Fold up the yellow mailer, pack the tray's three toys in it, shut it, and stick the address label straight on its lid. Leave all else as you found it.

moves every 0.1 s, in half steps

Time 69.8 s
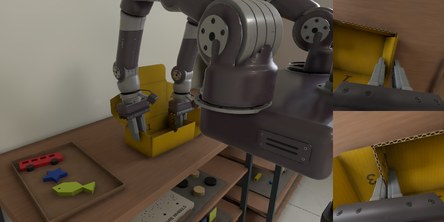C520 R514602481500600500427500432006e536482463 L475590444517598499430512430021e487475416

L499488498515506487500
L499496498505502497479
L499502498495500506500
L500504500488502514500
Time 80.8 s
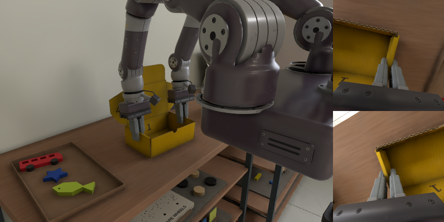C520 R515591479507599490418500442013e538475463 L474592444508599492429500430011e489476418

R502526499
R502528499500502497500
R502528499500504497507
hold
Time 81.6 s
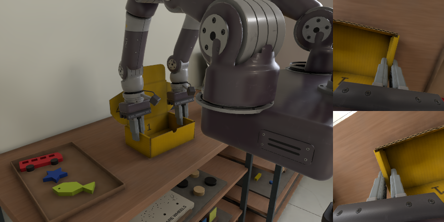C520 R515593479509599492418503442015e537477463 L474592444507599492429500430011e489476418

R502486499501480509515 L503490493502500503519
R498452501508480514500 L500460500510504507500
R506432498513488515500 L501434494514506512500
R520420508510494510500 L489428481511504509500
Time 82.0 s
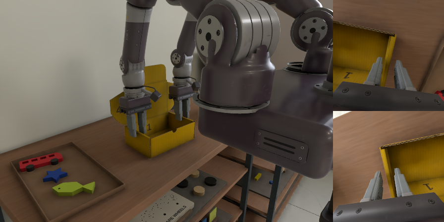C520 R515585480502600498426500432030e541467460 L474585443502600498427500431030e491467415

R533420518505494504500 L471438469
R536438530500476500500 L449464456498494501500
R536454533499454498503 L432490443498484504506
R531456530499440498500 L426502435500466507500
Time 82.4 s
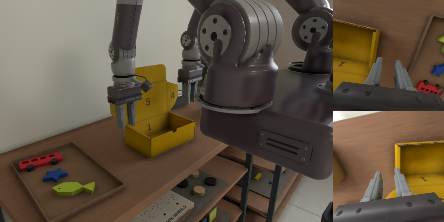C520 R523572485500600499440499420031e550456460 L464576434499600500431499428036e487460406

R525452521502436499505 L426502435501450512509
R519448516502434499500 L419502452500440514500
R516446516500434500503 L411504472500438514510
R511446519500434500500 L404504493500438514500
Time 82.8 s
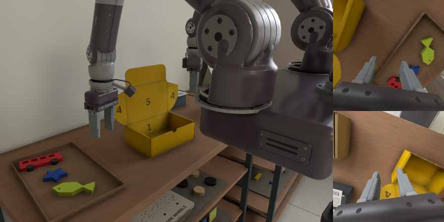C520 R527561489500600500484500401039e557449459 L447577423491600499465496407055e479461400

R505448521500434500504 L402504504499438516509
R495454523500434500500 L401504506499438516500
R483460527500434500503 L401504506502438516504
R468474528502434499500 L401504506502438516500
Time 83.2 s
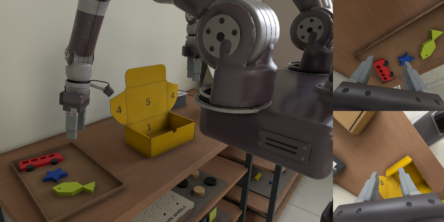C520 R526551494500600499527499404046e560445458 L429578424485599494504494400068e472470400

R455488527502436499504 L400504508502440516500
R443500531500448500500 L400506508500440514500
R438504534501462502500 L409504506500442514500
R461504521501480502500 L445502505501464512500
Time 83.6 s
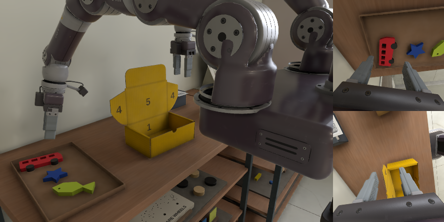C520 R516549501501600499564499423050e553452461 L407579425480597486547497412068e465485401

R487500507 L481500501500486507500
R503498498
hold
hold
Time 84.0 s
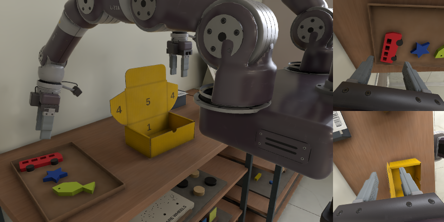C520 R513550502500600500568500427050e552453462 L403579425478596484557499418068e464488401

L500500500
R501500502 L498500501
R504500502
L502498499
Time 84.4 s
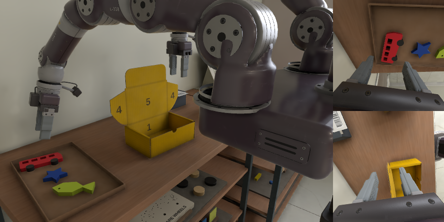C520 R512550503500600500568500427050e552453462 L402579426478596484556499417068e464488401

hold
R502498499
hold
R501498502 B499501500
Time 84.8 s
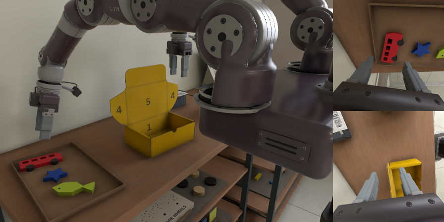C520 R512550503500600500568500427050e552453462 L402579426478596484556499417068e464489401

R502498506 B498503499
R503498508 B497505498
R502498506500498500500 L502498496 B497505498
R500498503
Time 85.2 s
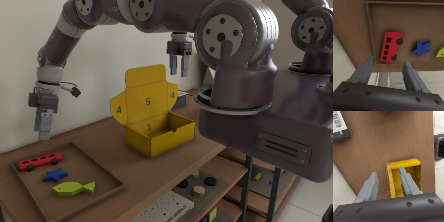C520 R513550503500600500568499427050e552454461 L402579424478596484556499417068e464488400

hold
hold
hold
hold
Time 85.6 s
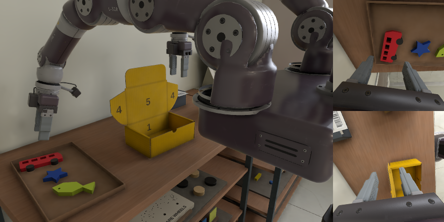C520 R512550503500600500568499427050e552454461 L402579425478596484556499417068e463489399

hold
hold
hold
hold
Re502510499 L495524493
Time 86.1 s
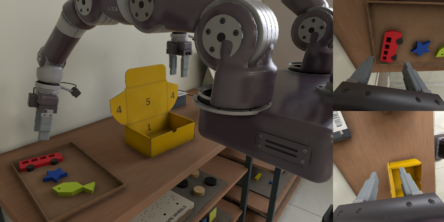C520 R512550503500600500568499427050e552454461 L402579424478596484556499417068e464489399

L491550487501502502500
L488564484
L488560487
L493564490
